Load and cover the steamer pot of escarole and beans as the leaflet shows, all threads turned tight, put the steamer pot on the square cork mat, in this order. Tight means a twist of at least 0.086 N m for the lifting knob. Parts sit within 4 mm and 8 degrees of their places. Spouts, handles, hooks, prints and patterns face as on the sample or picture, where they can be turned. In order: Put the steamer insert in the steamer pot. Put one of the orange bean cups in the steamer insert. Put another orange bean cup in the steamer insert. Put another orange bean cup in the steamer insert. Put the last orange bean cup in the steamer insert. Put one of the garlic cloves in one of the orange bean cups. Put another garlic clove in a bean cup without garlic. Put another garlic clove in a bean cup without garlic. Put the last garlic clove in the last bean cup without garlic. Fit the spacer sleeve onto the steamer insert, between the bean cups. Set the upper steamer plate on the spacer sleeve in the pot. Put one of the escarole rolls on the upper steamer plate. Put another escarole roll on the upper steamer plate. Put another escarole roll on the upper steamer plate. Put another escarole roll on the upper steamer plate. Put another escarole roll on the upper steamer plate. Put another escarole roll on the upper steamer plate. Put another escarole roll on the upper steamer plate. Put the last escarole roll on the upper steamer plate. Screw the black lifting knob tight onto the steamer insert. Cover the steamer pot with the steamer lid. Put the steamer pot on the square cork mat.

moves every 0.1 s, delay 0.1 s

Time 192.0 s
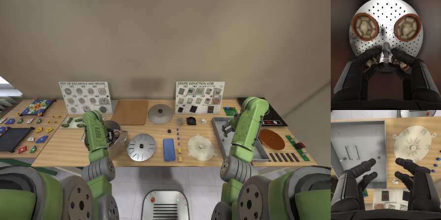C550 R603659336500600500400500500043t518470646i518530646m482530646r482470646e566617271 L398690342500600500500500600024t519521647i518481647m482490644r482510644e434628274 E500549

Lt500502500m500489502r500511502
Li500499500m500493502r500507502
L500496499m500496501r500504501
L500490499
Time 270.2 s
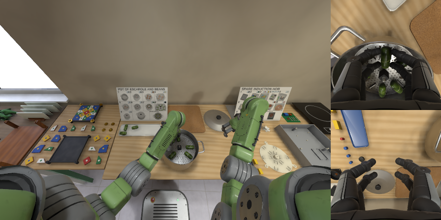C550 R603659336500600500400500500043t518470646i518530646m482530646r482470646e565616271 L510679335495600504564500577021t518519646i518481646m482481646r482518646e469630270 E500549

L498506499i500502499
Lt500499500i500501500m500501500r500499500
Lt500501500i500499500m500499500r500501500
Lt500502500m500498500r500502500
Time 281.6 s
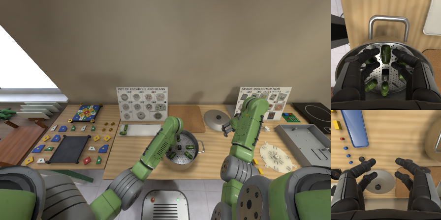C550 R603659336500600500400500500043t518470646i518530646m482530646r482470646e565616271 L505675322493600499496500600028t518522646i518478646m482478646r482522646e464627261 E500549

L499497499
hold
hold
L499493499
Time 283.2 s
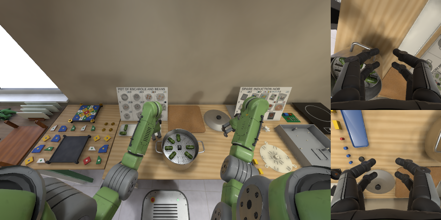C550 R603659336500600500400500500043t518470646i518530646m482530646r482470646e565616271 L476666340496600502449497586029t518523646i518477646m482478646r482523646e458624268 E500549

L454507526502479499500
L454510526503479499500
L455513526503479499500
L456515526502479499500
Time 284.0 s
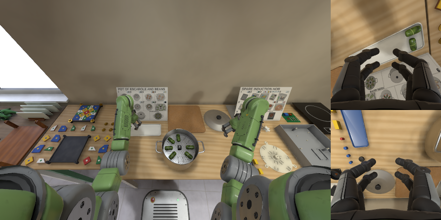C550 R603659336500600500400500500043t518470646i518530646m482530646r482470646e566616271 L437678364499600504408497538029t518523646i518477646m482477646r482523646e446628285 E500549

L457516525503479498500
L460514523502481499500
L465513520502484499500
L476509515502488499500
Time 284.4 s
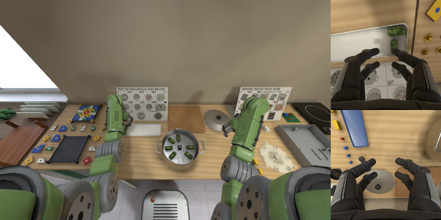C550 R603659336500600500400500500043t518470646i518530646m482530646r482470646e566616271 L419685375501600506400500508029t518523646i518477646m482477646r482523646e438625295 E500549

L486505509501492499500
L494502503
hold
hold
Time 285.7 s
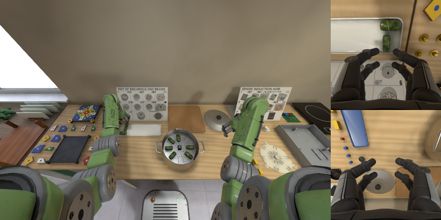C550 R603659336500600500400500500043t518470646i518530646m482530646r482470646e566616271 L416689376501600507400501503029t518523646i518477646m482477646r482523646e436624297 E500549

L499524492501501501500
L499522494
L500519496
L500515498
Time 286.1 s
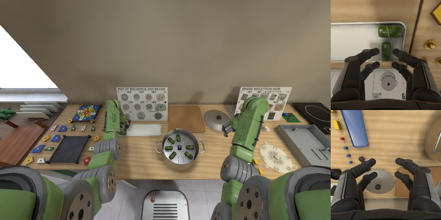C550 R603659336500600500400500500043t518470646i518530646m482530646r482470646e566616271 L416699374500600507400500504029t518523646i518477646m482477646r482523646e436627295 E500549

L500511498
L500506499
hold
hold
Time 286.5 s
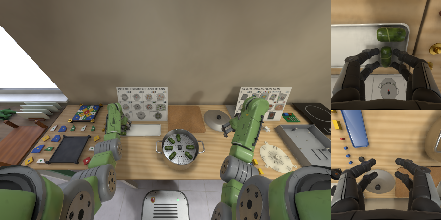C550 R603659336500600500400500500043t518470646i518530646m482530646r482470646e566616271 L416702374500600507400500504029t518523646i518477646m482477646r482523646e436628295 E500549

L500499498t500499500i500502500m500502500r500498500
Lt500496500i500504500m500505500r500496500
hold
Li500504500m500504500r500496500
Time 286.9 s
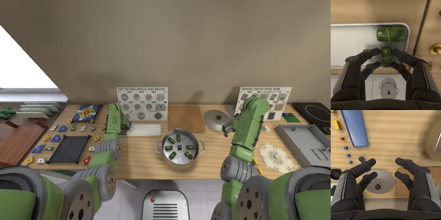C550 R603659336500600500400500500043t518470646i518530646m482530646r482470646e566616271 L416702374500600507400500504024t518520646i518480646m482481647r482520646e436628295 E500549

Lt501500500i500501500m500501500r500499500
Lt500497499i500506498m500506498r500494498
L500499499
L500495499t500495499i500506498m500507498r500494498
L500489499
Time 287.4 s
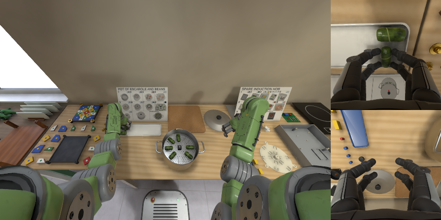C550 R603659336500600500400500500043t518470646i518530646m482530646r482470646e566616271 L416701374500600507400500504022t518519646i518481646m482483646r482519646e436628295 E500549

L500481499
L500475499
L500478498
L500484499i500505499
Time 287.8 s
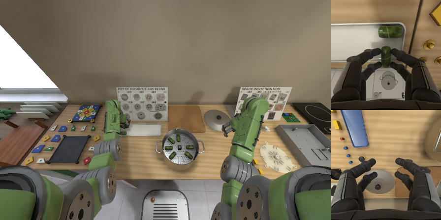C550 R603659336500600500400500500043t518470646i518530646m482530646r482470646e566616271 L416693374500600508400499504021t518518646i518482646m482483646r482518646e436627294 E500549

L500492499
hold
hold
hold
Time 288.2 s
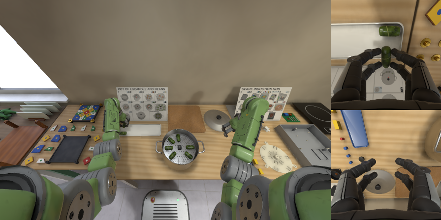C550 R603659336500600500400500500043t518470646i518530646m482530646r482470646e566616271 L416691374500600507400500504020t518518646i518482646m482484646r482518646e436627294 E500549

hold
L500499498
hold
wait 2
L500493498
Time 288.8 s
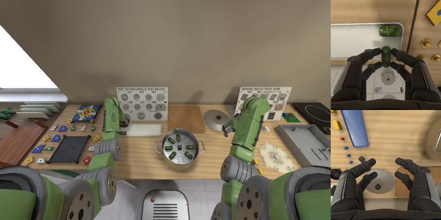C550 R603659336500600500400500500043t518470646i518530646m482530646r482470646e566616271 L416691374500600507400500504020t518518646i518482646m482484646r482518646e436627294 E500549

L502486498
L510478496500502500500
L520473492500504500500e509495495
L532475488500506500500
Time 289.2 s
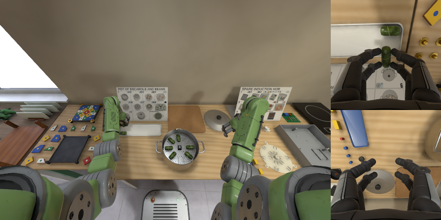C550 R603659336500600500400500500043t518470646i518530646m482530646r482470646e566616271 L419684373500600508400500506020t518518646i518482646m482484646r482518646e439626292 E500549

L542480485499507500500
L547484483499508500500
L547484484499508500500
L546484484499508499500
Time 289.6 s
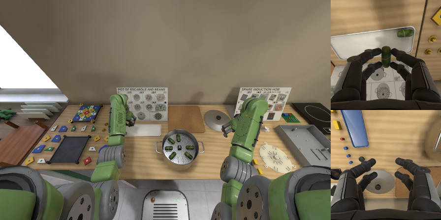C550 R603660336500600500400500500043t518470646i518530646m482530646r482470646e565617271 L437677367500600507401499517020t518518646i518482646m482484646r482518646e446628286 E500549

L546484484499508499500
L546484484499508499500
L547483484500508499500i501504499m501503499r501495499
L547484483500509500500
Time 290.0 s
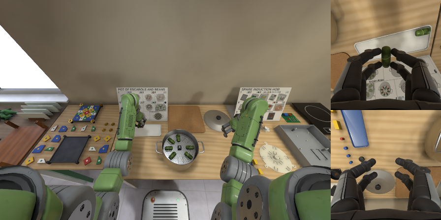C550 R603660336500600500400500500043t518470646i518530646m482530646r482470646e565617271 L460669359502600507405500530020t518518646i518482646m482484646r482518646e453628281 E500549

L547486483499509500500
L547489484499508499500m501504499r501496499
L548491483499508499500m501504499r501496499
L548494483500508499500m501504499r501496499
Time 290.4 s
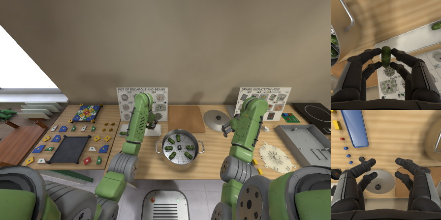C550 R603660336500600500400500500043t518470646i518530646m482530646r482470646e565617271 L478664353502600506409499540020t518518646i518482646m482483646r482518646e460627278 E500549

L548497483500509499500m501504499r501496499
L548499483500509499500i501505499m501504499r501496499
L548499483500508499500i501505499m501504499r501496499
L548499483500508499500i501505499m501504499r501496499
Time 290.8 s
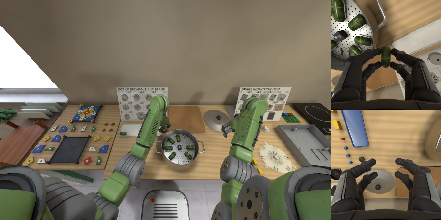C550 R603660336500600500400500500043t518470646i518530646m482530646r482470646e565617271 L500663346503600506415500552020t518518646i518482646m482483646r482518646e467627277 E500549

L548499483500509499500i501504498m501504498r501496498e519494500
L547499483500509499500i501504498m501504498r501496498
L546500483500508499500i501504498m501504498r501496498
L541504485500507499500
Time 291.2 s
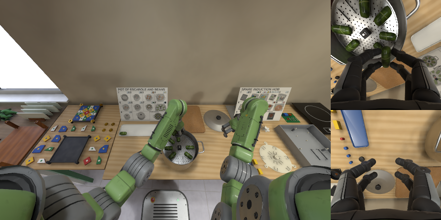C550 R603660336500600500400500500043t518470646i518530646m482530646r482470646e565617271 L521663339504600505422500563020t518518646i518482646m482483646r482518646e476624277 E500549

L535510487500507499500
L522521491
L510529495500502499500
L501525498i501504499m501504500r501496500
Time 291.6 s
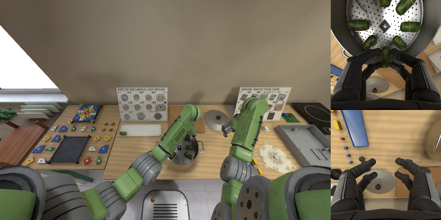C550 R602660336500600500400500500043t518470646i518530646m482530646r482470646e565617271 L534670335504600505427500568020t518518646i518482646m482483646r482518646e481627276 E500549

L498517499
L498508499i501504499m501504499r501496499
hold
Li501504498m501504498r501496498
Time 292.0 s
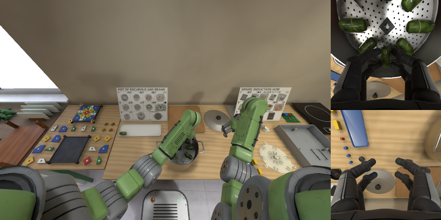C550 R602660336500600500400500500043t518470646i518530646m482530646r482470646e565617271 L535677335505600505427501569020t518518646i518482646m482483646r482518646e480629276 E500549

Li501504499m501504499r501496499
Li501504499m501504499r501496499
Li501504499m501503499r501496499
L498499500i501504499m501504499r501496499
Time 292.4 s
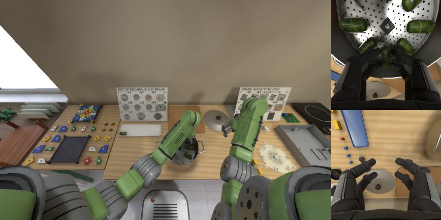C550 R602660336500600500400500500043t518470646i518530646m482530646r482470646e565617271 L535677335505600505427500569020t518518646i518482646m482483646r482518646e480629276 E500549

L497499500i501504499m501504499r501496499
Li501504499m501504499r501496499
Li501504499m501504499r501496499
Li501504499m501504499r501496499
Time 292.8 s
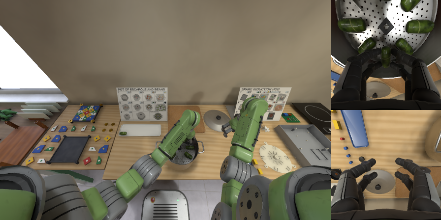C550 R602660336500600500400500500043t518470646i518530646m482530646r482470646e565617271 L534677335505600505427501569020t518518646i518482646m482483646r482518646e480629276 E500549

Li501504499m501504499r501496499
L500500500i501504499m501504499r501496499
L502503501i501504499m501504499r501496499
L502506501501500500500i501504498m501504498r501496498
L501508501i501504498m501504498r501496498
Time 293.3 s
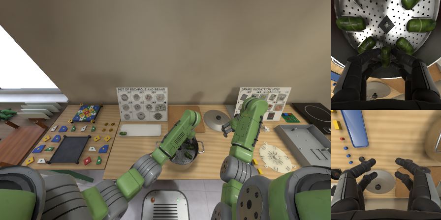C550 R602660336500600500400500500043t518470646i518530646m482530646r482470646e565617271 L535678336505600505427500569020t518518646i518482646m482483646r482518646e481629276 E500549

L500508500i501504499m501504499r501496499
L500506499i501504499m501503499r501496499
L499504499t500498499i501502499m501502499r501498499
L499501499500500500500t500501500i500500499m500501500r500500499
